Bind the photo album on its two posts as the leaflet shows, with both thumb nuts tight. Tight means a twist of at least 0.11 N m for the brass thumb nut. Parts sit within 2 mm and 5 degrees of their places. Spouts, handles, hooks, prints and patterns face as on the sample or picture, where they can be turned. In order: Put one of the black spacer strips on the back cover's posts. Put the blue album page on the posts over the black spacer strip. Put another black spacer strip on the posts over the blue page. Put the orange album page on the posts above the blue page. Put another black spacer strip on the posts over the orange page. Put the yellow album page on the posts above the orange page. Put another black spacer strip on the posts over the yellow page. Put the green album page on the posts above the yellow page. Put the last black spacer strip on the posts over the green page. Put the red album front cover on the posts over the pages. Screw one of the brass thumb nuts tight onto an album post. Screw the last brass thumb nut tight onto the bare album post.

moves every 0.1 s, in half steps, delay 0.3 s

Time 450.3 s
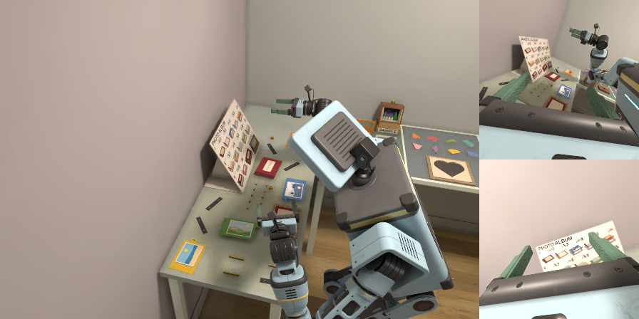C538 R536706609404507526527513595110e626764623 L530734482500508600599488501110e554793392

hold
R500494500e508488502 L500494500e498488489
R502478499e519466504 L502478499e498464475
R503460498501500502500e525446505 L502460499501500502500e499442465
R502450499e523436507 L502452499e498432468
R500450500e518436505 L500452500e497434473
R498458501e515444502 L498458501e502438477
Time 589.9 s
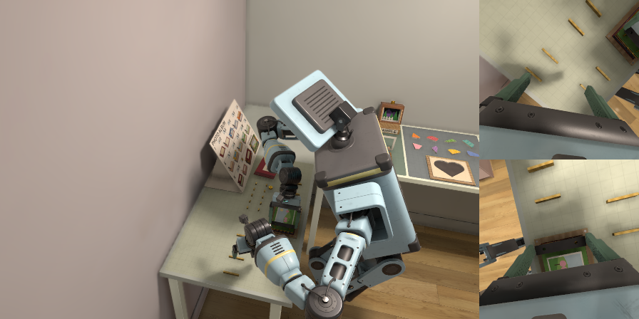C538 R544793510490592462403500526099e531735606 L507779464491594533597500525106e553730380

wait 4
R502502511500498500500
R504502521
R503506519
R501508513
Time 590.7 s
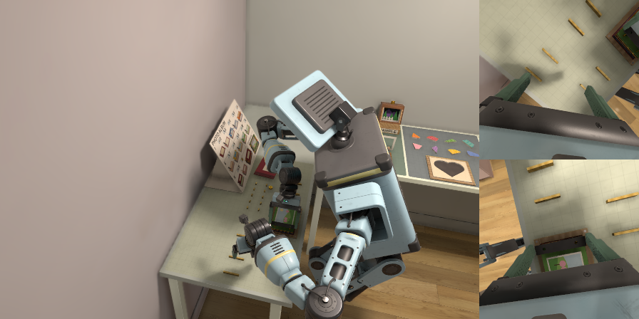C538 R544793510490592462403500526099e531735606 L507779464491594533597500525106e553730380

hold
hold
hold
R500502500
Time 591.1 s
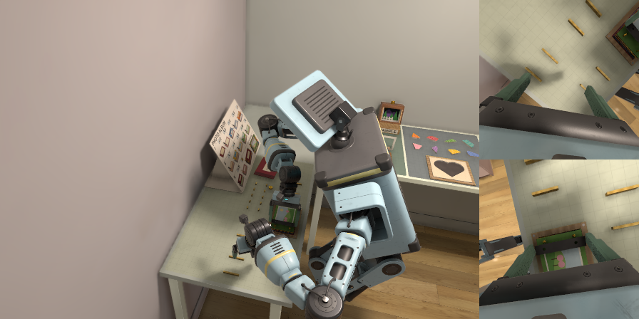C538 R544794514490592462403500525099e533735610 L507779464491594533597500525106e553730380

R500504500
R500506500
R500506500
R500504500
R500504500
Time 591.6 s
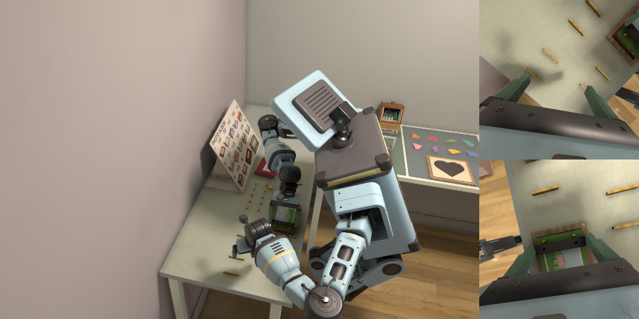C538 R544795514490592462403500525099e533736610 L507779464491594533597500525106e553730380

R500506500
R500508500
R500508500
R500508500
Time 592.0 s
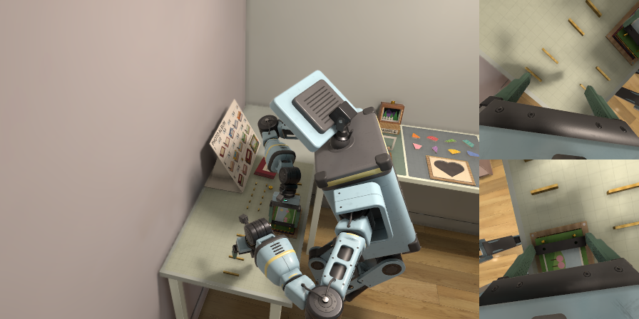C538 R544796514490592462403500525099e533737610 L507779464491594533597500525106e553730380

R500508500
R500508500
R500500500
hold
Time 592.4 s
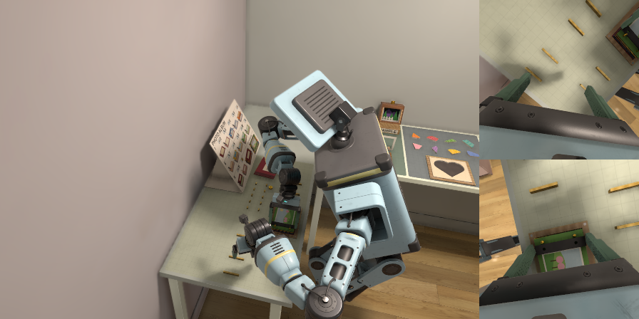C538 R544797514490592462403500525099e534738610 L507779464491594533597500525106e553730380

hold
hold
hold
hold
hold
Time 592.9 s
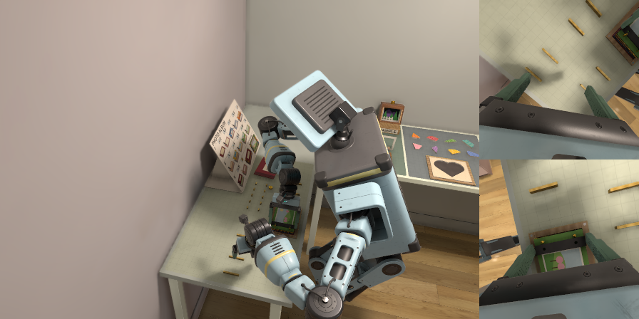C538 R544797514490592462403500525099e534738610 L507779464491594533597500525106e553730380

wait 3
R500494500
R500490500
R500488500
R500488500
R500488500
R499488498
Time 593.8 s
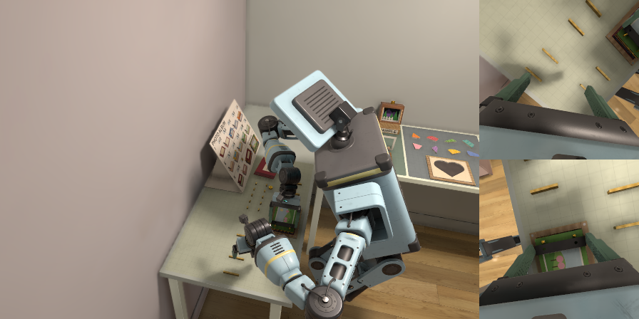C538 R544795514490592462403500525099e533737610 L507779464491594533597500525106e553730380

R498492494
R497498492
R498500494
hold
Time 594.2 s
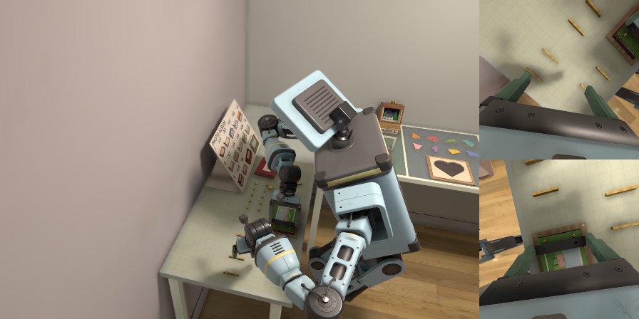C538 R544793513490592462403500525099e533735610 L507779464491594533597500525106e553730380

hold
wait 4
R498502494
R497504488
R495504489501500502500
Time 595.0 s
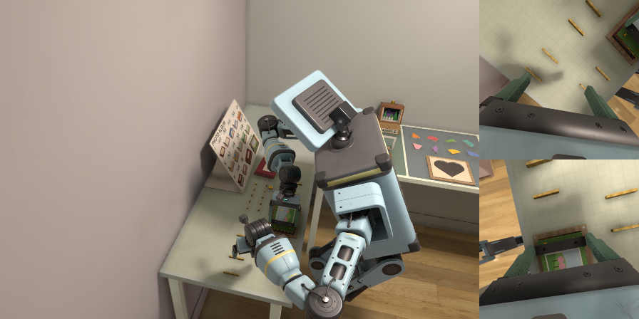C538 R544793513490592462403500525099e533735609 L507779464491594533597500525106e553730380

R497504495
R499504498
hold
hold
